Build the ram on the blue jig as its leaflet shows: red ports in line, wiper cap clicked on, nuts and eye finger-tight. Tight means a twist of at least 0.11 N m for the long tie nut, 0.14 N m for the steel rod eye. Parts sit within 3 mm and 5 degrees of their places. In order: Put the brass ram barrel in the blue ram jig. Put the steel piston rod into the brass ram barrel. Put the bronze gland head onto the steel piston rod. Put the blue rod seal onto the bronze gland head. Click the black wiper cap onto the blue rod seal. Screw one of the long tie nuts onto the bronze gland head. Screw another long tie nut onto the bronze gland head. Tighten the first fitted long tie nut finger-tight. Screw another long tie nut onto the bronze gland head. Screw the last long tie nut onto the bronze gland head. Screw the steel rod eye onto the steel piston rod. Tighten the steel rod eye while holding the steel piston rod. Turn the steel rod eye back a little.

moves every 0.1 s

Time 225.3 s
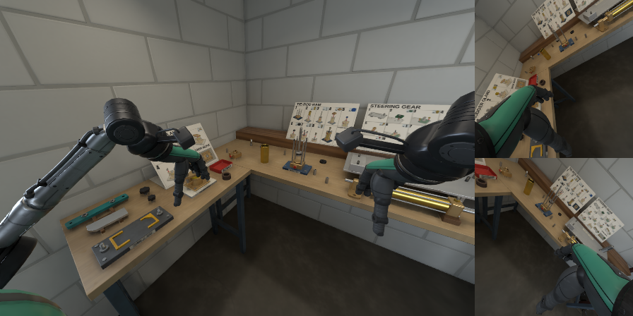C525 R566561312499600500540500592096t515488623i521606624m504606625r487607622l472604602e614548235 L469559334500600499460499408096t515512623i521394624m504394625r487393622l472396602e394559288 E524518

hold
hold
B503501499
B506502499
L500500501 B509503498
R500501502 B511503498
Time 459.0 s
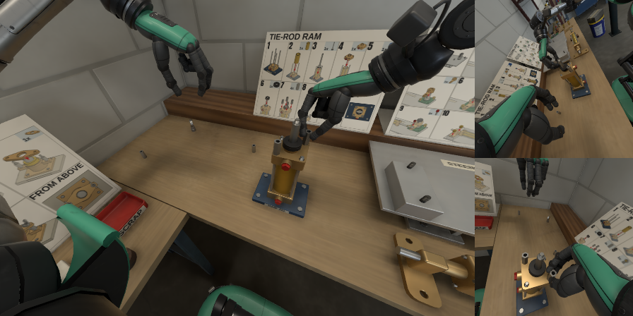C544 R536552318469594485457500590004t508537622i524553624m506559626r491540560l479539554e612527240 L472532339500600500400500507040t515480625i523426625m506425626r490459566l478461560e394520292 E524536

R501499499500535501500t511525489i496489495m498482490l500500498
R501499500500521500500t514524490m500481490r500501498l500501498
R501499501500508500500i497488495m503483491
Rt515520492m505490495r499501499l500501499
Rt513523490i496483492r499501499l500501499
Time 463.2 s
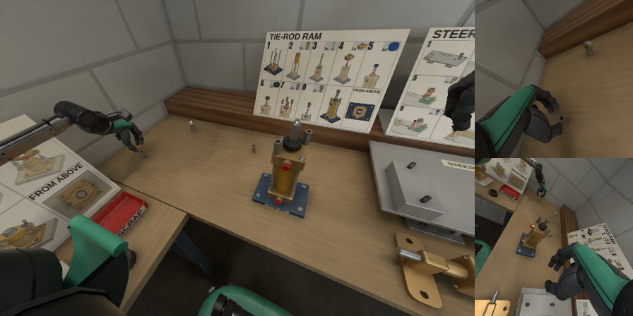C544 R580532292500600500428500569026t514526624i524567625m506567625r490540566l479539559e623523207 L398592365500600499511499401027t515474624i523432625m506432625r490460566l478461560e378541259 E524536

hold
L500500500
L500500500
L500501500
L500505500501499501500
L500509499
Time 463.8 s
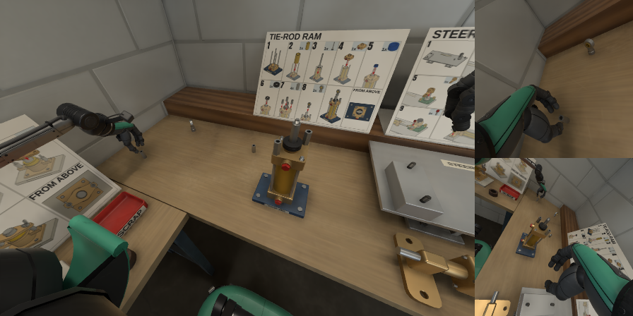C544 R580532292500600500428500569026t514526624i524567625m506567625r490540566l479539559e623523207 L398594365500600500512500401027t515474624i523432625m506432625r490460566l478461560e378541259 E524536

L500513499
L500514499
L500513500
L500510500
hold
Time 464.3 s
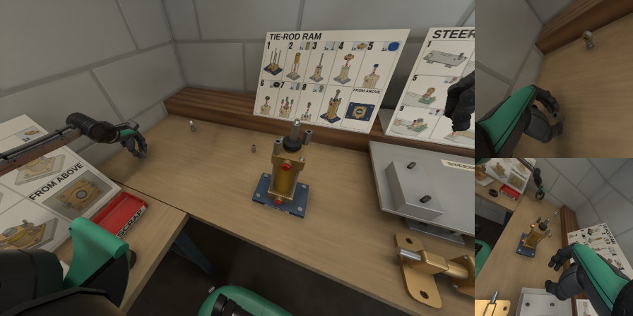C544 R580532292500600500428500569026t514526624i524567625m506567625r490540566l479539559e623523207 L398600365499600500513500401027t515474624i523432625m506432625r490460566l478461560e378541259 E524536

hold
Li500501500
Lt500497500i500505500m500504500
hold
L500500500t500497501i500505500m500504501
Lt500497501i500505500m500504501
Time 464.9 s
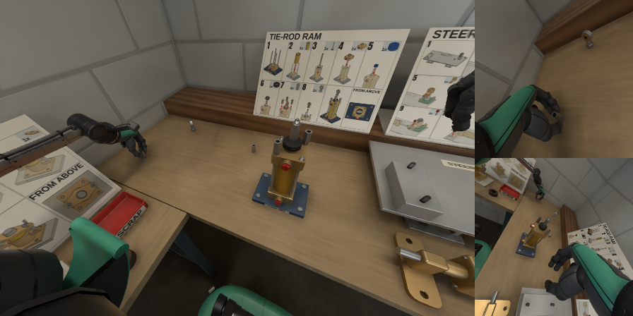C544 R580532292500600500428500569026t514526624i524567625m506567625r490540566l479539559e623523207 L398600365499600500513500401020t515471624i523437625m506436625r490460566l478461560e378541259 E524536

Lt500496500i500505500m500505500
Lt500494500i500505500m500506500
Lt500494500i500506500m500506500
Lt500495500i500506500m500506500
Lt500497499i500502499m500502499
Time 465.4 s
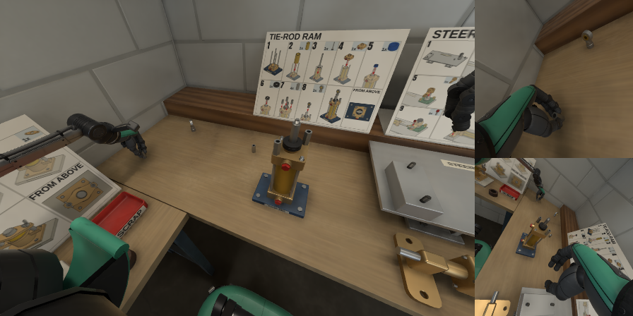C544 R580532292500600500428500569026t514526624i524567625m506567625r490540566l479539559e623523207 L398600365499600500513500401009t515467625i524444626m506443627r490460566l478461560e378541259 E524536

Lt501490496i499503498m500504497r500499498l501500499
Lt501483494i498506497m500507496r500500497l501500497
Lt502482494i498508497m499509496r500500497
Lt501483494m499509495r500500497l501500497
Lr500500497
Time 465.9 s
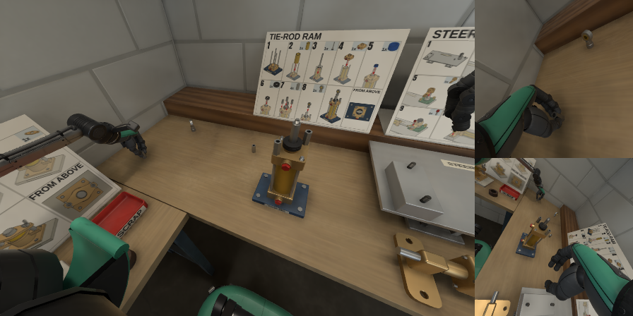C544 R580532292500600500428500569026t514526624i524567625m506567625r490540566l479539559e623523207 L398600365499600500513500401006t516465624i524444625m506443626r490460563l479461556e378541259 E524536

Lr500500497l500500498
Lm500508496r500500497l500500498
hold
L500494500r500499497l500499498
L501486499
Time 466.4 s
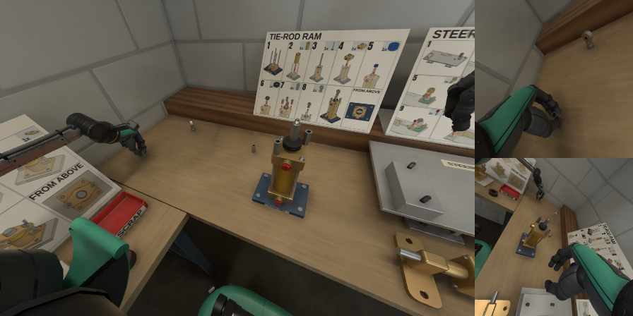C544 R580532292500600500428500569026t514526624i524567625m506567625r490540566l479539559e623523207 L398599365499600500513500401006t515465624i524444625m506443625r491460558l479460553e378541259 E524536

L509478497
L520473493500501500500r499499499l500499499
L535470489500502500500e500502499
L546470485500502500500e501502503
L554471483500503500500r500499499l500499499e501499507
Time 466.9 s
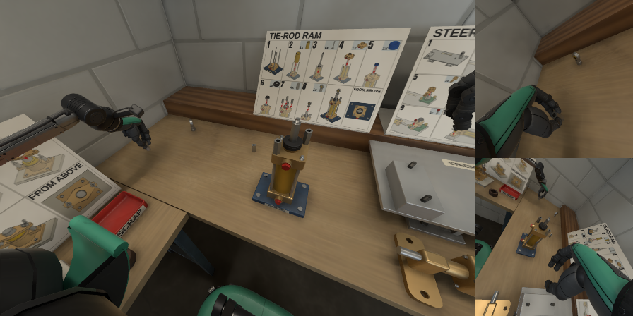C544 R580532291500600500428500569026t514526624i524567625m506567625r490540566l479539559e623523207 L413585360499600501510501401006t515465624i524444625m506443625r490459557l478459552e378541258 E524536

L557473482499505500500e502497512
L557476481499506500500
L558476482499506500500
L558477481499505500500
L559478481500505499500
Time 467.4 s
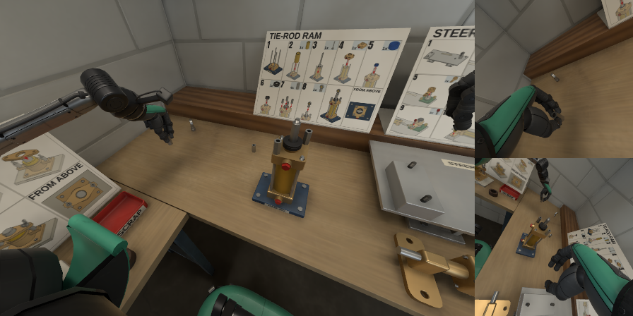C544 R580532291500600500428500569026t514526624i524567625m506567625r490540566l479539559e623523207 L442572350499600501501501400006t515465624i524444625m506443625r490458556l478458551e379537267 E524536

L559479481500504499500
L558479482499504500500
L558479482499504500500
L559479481499504500500
Re501500500 L559480481500504500500e531474542
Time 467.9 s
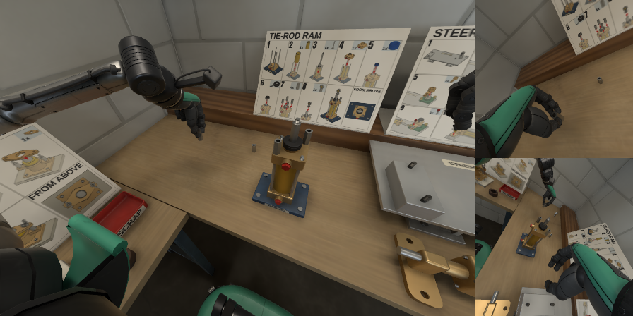C544 R580532291500600500428500569026t514526624i524567625m506567625r490540566l479539559e623523207 L472562341499600501494500400006t515465624i524444625m506443625r490458556l478458551e389528286 E524536

L558480481500505500500e535471539
L558480481500505499500e541470536
L558480481499505499500e545471533
L559481481500506500500
L559482481500506500500
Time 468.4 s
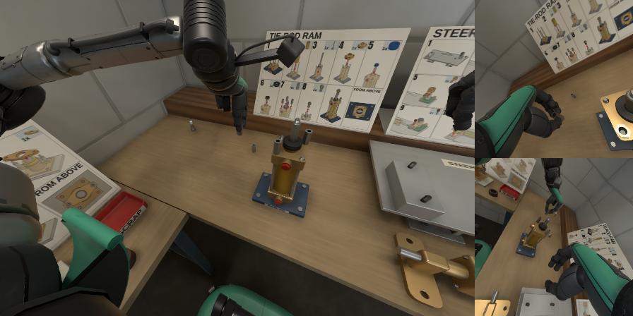C544 R580532291500600500428500569026t514526624i524567625m506567625r490540566l479539559e623523207 L502552331498600501485501401006t515465624i524444625m506443625r490458556l478458551e410513305 E524536

L557485481500505499500
L554487482e552478514
L542493486
L528499491500501500500
L514503496
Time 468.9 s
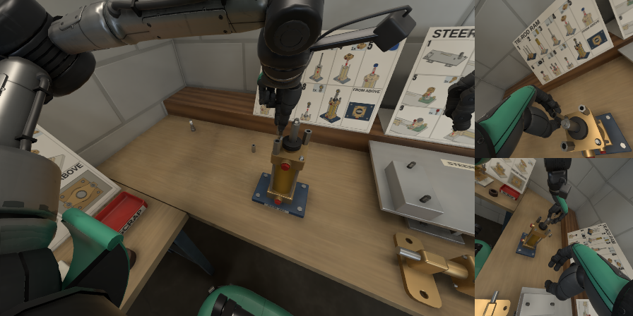C544 R580532292500600500428500569026t514526624i524567625m506567625r490540566l479539559e623523207 L523549324498600501482501402006t515465624i524444625m506443625r490458556l478458551e433505312 E524536

hold
L500500500
hold
hold
L499501499501500499500
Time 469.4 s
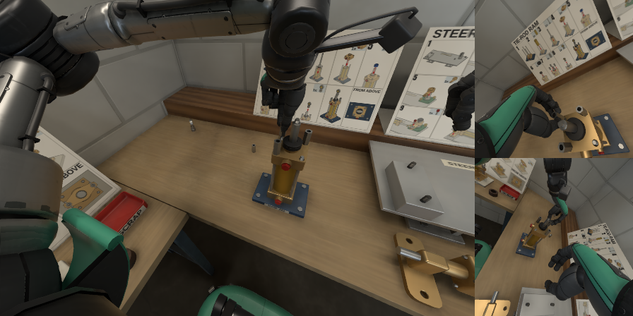C544 R580532292500600500428500569026t514526624i524567625m506567625r490540566l479539559e623523207 L524549324499600501482501402006t515465624i524444625m506443625r490458556l478458551e435505312 E524536

L499504498503500498500
L499506498504500498500
L499507499
hold
L500502500
hold
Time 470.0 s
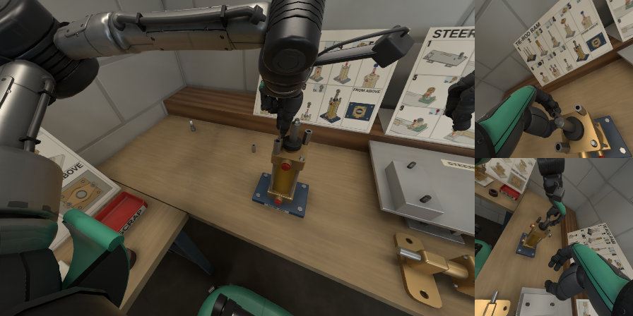C544 R580532292500600500428500569026t514526624i524567625m506567625r490540566l479539559e623523207 L524551324501600505482505402006t515464624i524444625m506443625r490458556l478458551e434506312 E524536

hold
L499501500500512500500t502484494i498510496m499510496r500499500
L499501500500525500500t502483494
L499500500500537500500
L499500500500544500500t502482494e462519492
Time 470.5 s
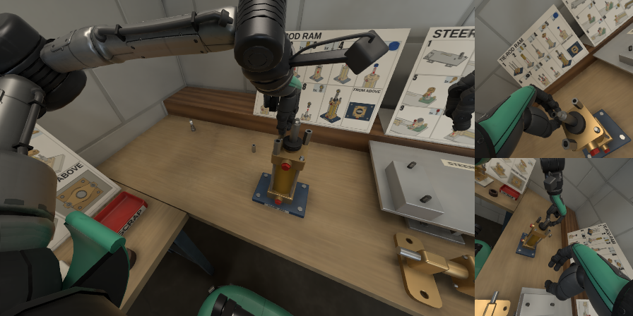C544 R580532292500600500428500569026t514526624i524567625m506567625r490540566l479539559e623523207 L524551324503600504447505415005t516464624i524445625m506443625r490457556l478458551e426510312 E524536

L499500500500548500500
L499500500500549500500
L499500501500550499500
L499500501500550499500
L500500501501549499500i497511496e505512505
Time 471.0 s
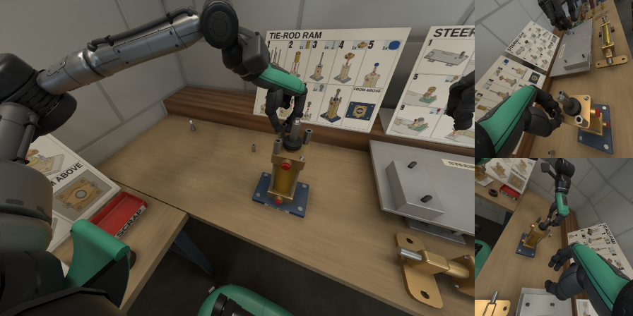C544 R580532291500600500428500569026t514526624i524567625m506567625r490540566l479539559e623523207 L524551324504600500401504485004t515463624i525444625m506444625r490457556l478458551e415520309 E524536

L500500501501547499500
L500500501500540499500
L500500501500530500500t501488496i497509497m500506497
L500500500500517500500t500496499i499503499m500502499
L500500500499505500500t500501500i501500500m500499500
